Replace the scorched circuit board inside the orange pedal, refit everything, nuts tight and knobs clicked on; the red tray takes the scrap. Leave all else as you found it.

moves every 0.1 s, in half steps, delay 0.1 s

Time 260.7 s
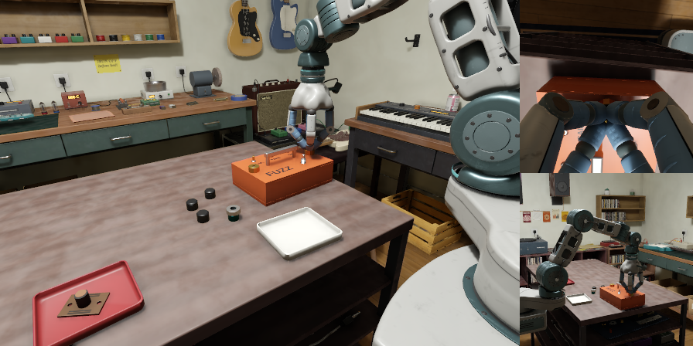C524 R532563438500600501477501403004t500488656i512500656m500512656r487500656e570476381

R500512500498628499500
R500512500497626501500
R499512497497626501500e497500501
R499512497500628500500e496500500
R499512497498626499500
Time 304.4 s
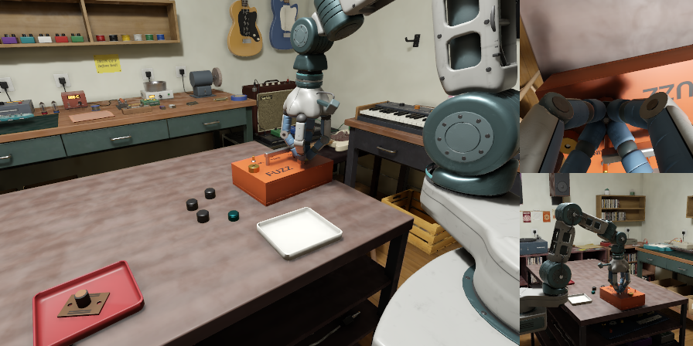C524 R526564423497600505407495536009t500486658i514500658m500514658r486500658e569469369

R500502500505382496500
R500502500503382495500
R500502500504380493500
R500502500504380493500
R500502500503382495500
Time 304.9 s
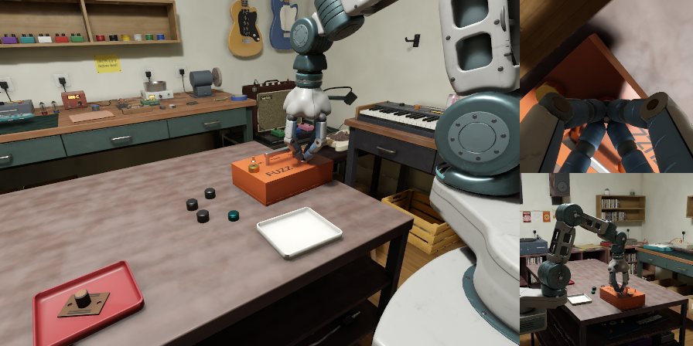C524 R526564423497600505431501428009t500486658i514500658m500514658r486500658e571470370

R500502500503382495500
R500504500503382495500
R500510500505400496500
R500518500504430498500
R502520501500498500500m500501500
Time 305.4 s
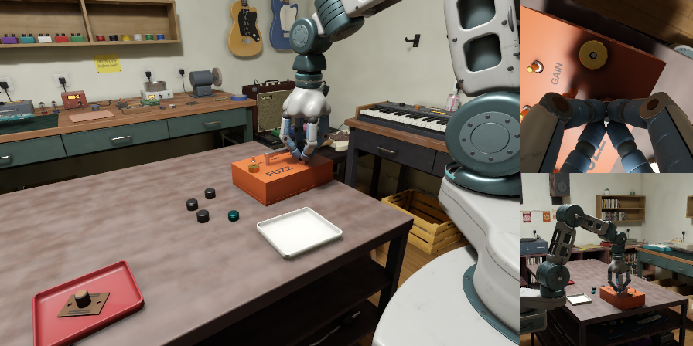C524 R526564423497600505526505404009t500486658i514500658m500513658r486500658e572470371

R501520503496570502500
R499520502497614505500
R500520500496626507500
R500520500496626507500i501500501
R498518499494626506500m500502501e495502501
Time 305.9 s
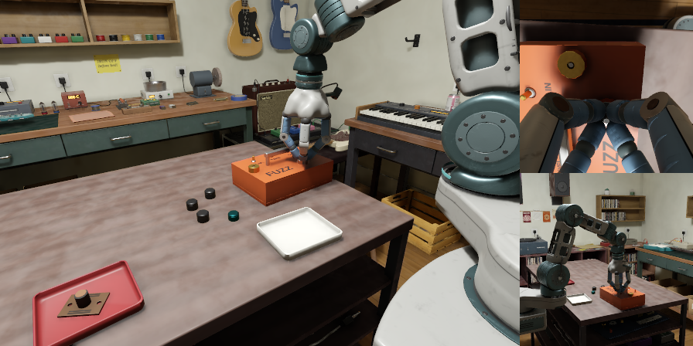C524 R526564423497600505472504404008t500486658i513500657m500513657r486500658e571470370

R498518499496626507500m500502502e495502501
R498518499497626505500i502500502e491498499
R497518501497626505500r501500499
R497518501496626507500i503500503m500503502
R497518501496626507500i504500503
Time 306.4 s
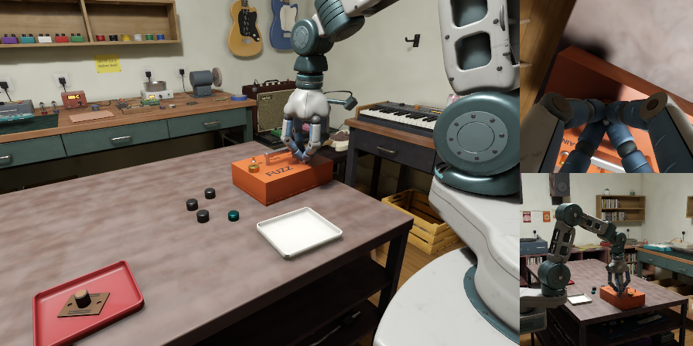C524 R527564423497600505402498482008t500486658i512500656m500513657r485500658e570469370

R496518502494628506500
R496518502495628504500i505500503m500503502
R496516502497626505500r502500499
R499516502497626505500i506500503
R499516502496626507500i507500504m500504502
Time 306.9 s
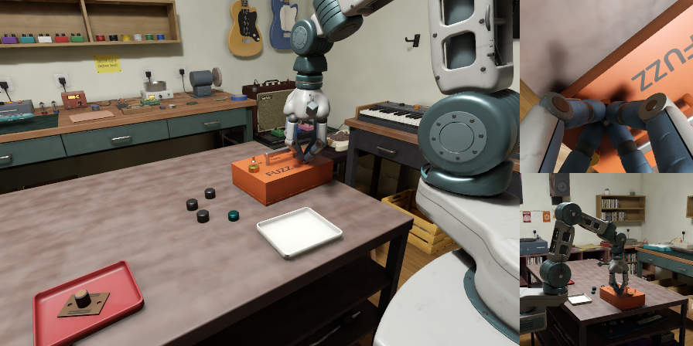C524 R526565423497600505441494581008t500486658i511500656m500513657r485500658e566469368

R499516502496628507500
R499516502494628506500i507500504r503500499
R500516500494628506500t500501499i507500503r504500499e487502499
R501516498494626506500i500500499m500505502r504500499
R497514501497626505500m500502500
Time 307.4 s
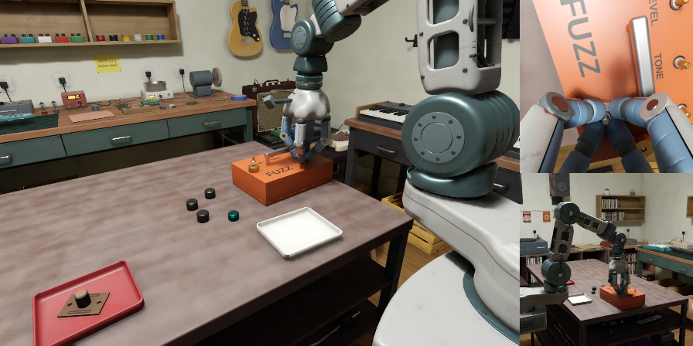C524 R526565423497600505547497588010t500486658i518500660m500515658r486500657e563468366

R497516501495628504500i497500498
R496514502496628507500m500501500
R496514502496628507500i498500499m500499500
R496514502497628505500t500502499
R496514502497624505500t500503499
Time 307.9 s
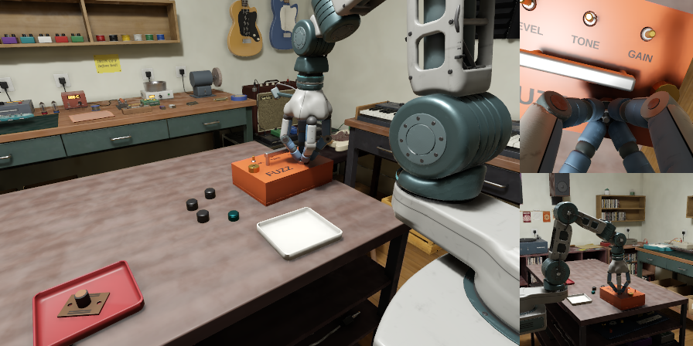C524 R527565423497600505600503508013t500484658i516500658m500516658r486500657e559468363

R496514502498598503500i498500499m500498499
R496514502498564503500t500503499i498500499r501500500
R496514502499542502500r502500500
R496514502501536503500i497500499m500498500
R496514502501536503500
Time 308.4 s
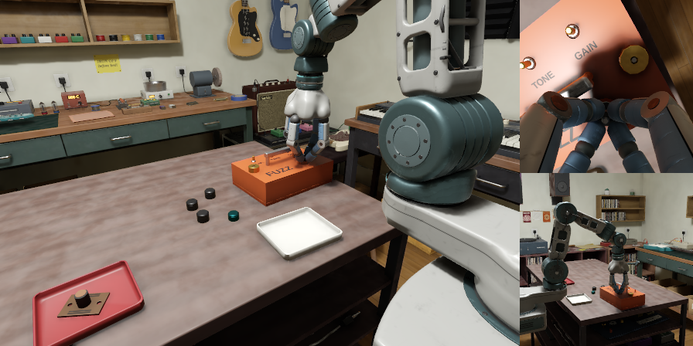C524 R527565423497600504571505430011t500484658i515500657m500515657r485500658e555468362

R496514502499536502500t500504499
R496514502499536502500i497500499e474502494
R496514502500532500500t500504498i497500499e458504484
Rt500504498e468504488
R497514501
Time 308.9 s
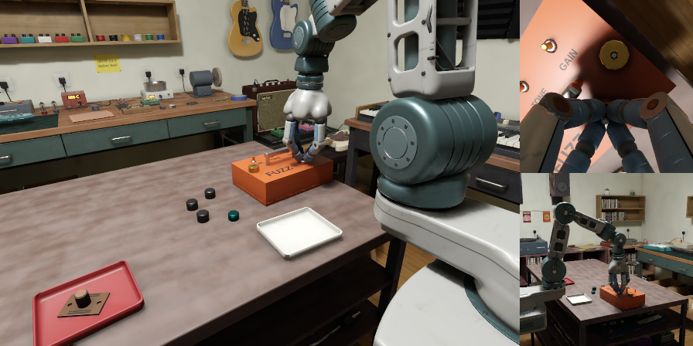C524 R527565423497600504548505413009t500485658i514500657m500514657r486500658e551468360

Rt500504498
R497514501502504501500
hold
hold
R497504501501474498500r503500499
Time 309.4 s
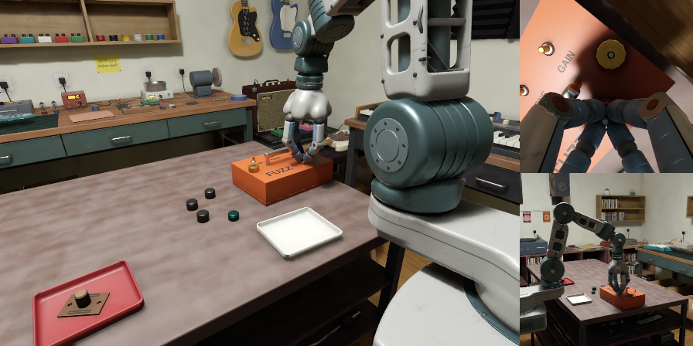C524 R526565423497600505546506411009t500486658i514500657m500514657r486500658e549468359

R497496501502444497500
R497496501502414497500
R500498500505392496500t500501499
R500500500505380496500i499500500r500500499
R500504500503380495500t500498501r499500500
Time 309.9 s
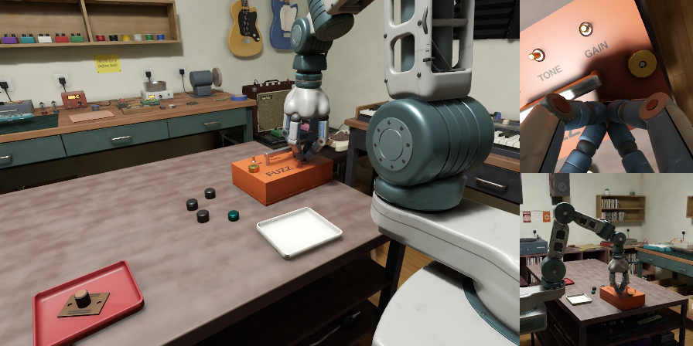C524 R526564423497600505587505451007t500488656i513500657m500514658r487500658e551468359

R500516500503402495500i501500500
R500526500502438497500t500498501r499500500
R500524500499512502500m500501501
R499522502497582505500m500502501
R497522501496618507500r497500502
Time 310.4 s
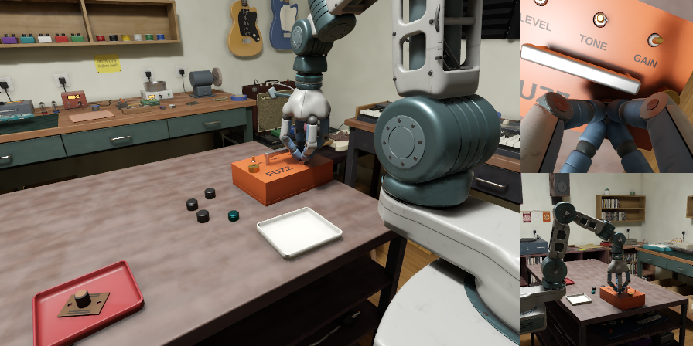C524 R526565423497600505599502510007t500486657i514500657m500512656r488500656e553468361

R497522498496626507500m500504502
R496520500496628507500t500499501r496500503
R495520501494620506500m500506503r495500503
R496520502496578502500t500499501
R499520502499532502500t500498501m500507504r494500504
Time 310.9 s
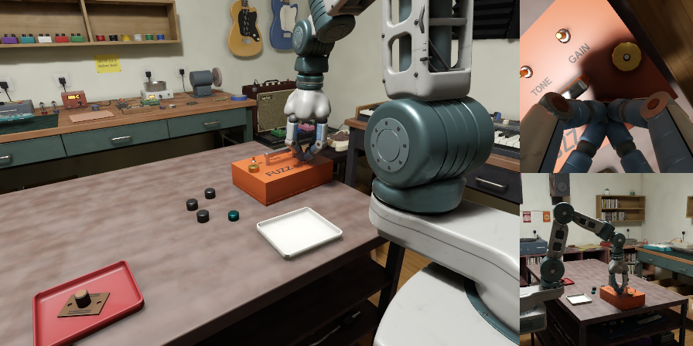C524 R526565423497600505565506424005t500487657i515500658m500511655r489500656e549468359

R499520502500508500500r493500504
Rm500508505
Rt500498501m500509505r492500504
R497514501501488498500m500510505
R497502501501462498500r491500504
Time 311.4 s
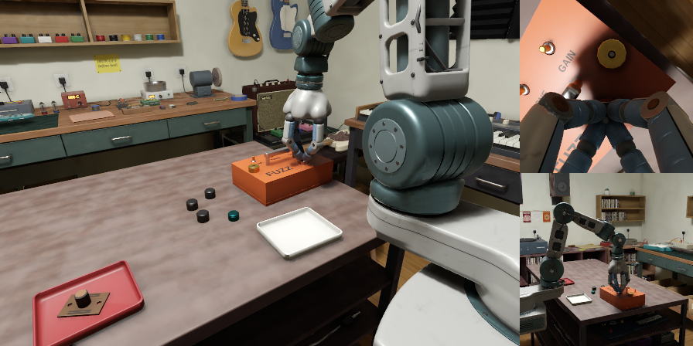C524 R526565423497600505546506412005t500486657i515500658m500511656r489500656e549468359

R499496502502430497500m500511505r491500504
R500498500503402495500t500501500r496500502
R501502498503384495500r503500499
R500502500503378495500m500497499r505500498e524496510
R502510501503392495500m500494497r504500498
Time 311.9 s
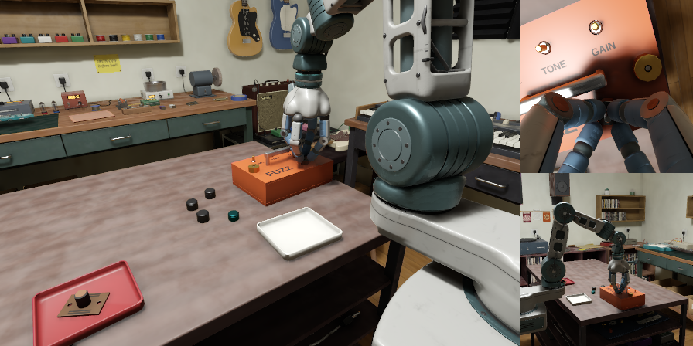C524 R526564423497600505592505461016t500486658i515500657m500521661r481500660e551468359

R502522501504416498500m500494497
R498526499500474500500m500496498
R500522500498550503500t500499500r501500499
R500522500495604504500m500496499r501500500
R497522501497624505500
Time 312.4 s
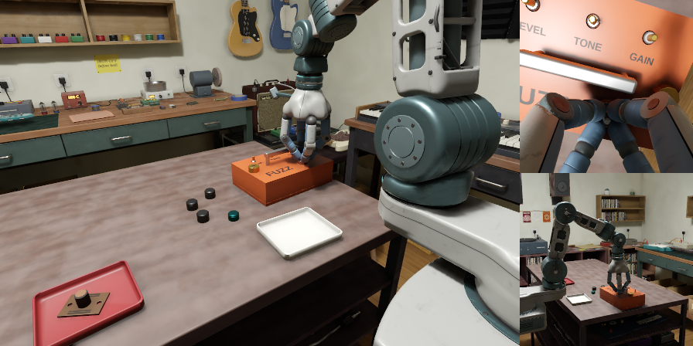C524 R526565423497600505600503502010t500485658i515500658m500515657r485500657e553468361

R496520502496628507500
R496520502496628507500t500501500i499500500
R496520502495600504500t500503499m500500501
R495520504499554502500m500501501
R496520502
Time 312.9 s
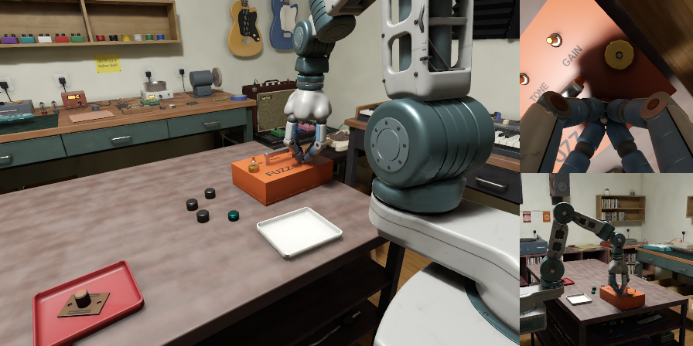C524 R527565423497600505552506415010t500484658i514500657m500513657r485500657e549468359

Rt500503498r502500500
Rt500504498
R495516501t500497498i506500500m500508501r496500500
R493494500t500488498i516500500m500518501r486500500
R487468495500498500500t500486499i519500500m500521501r483500500
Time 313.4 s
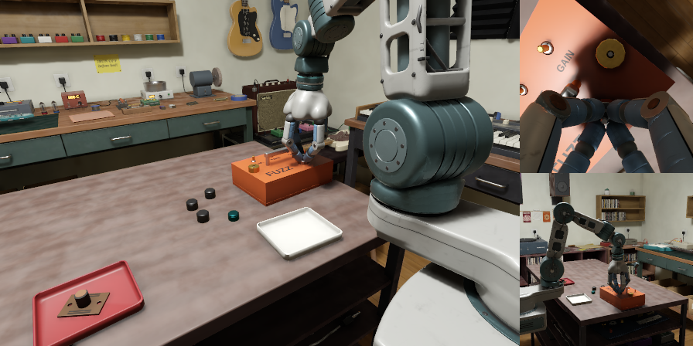C524 R527565423497600505546506412010t500484657i514500657m500513656r485500657e549468358

R467448473501482498500t500486501i512500500m500512501r488500500
R444448446499466497500t500493501i503500500m500502500r497500500
R424468427498456496500t500500501i498500500m500497500
R415490420498450496500t500502501
R414502417498446496500t500503501r501500500
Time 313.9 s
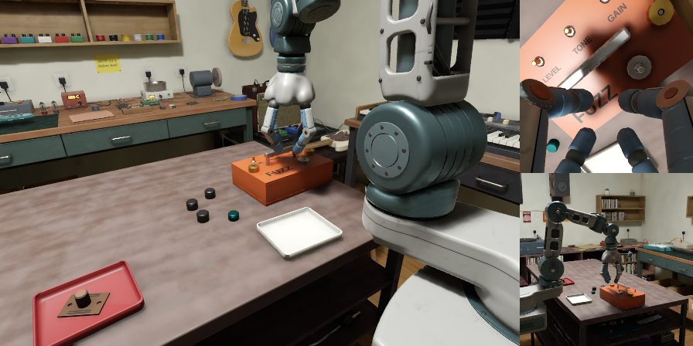C524 R513555411498600504567504426040t500470657i529500657m500529658r471500657e547467349

R414502417498446496500
R415504415498446496500
R416510418497446498500
R426534428497448498500
R442558445497452498500
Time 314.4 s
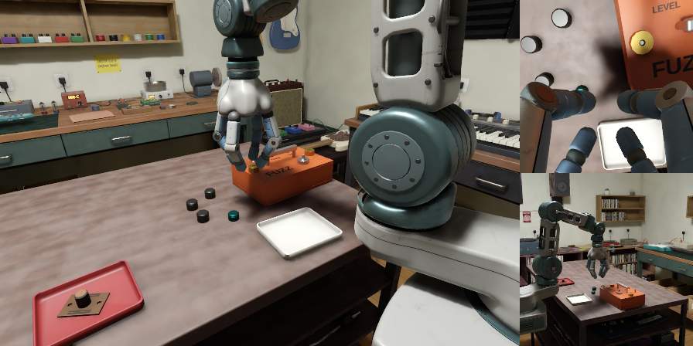C524 R491556389500600501595501467036t500472658i528500657m500528658r472500657e541467341

R467564469498466499500e474506517
R488554488499480502500
R500532500
hold
hold
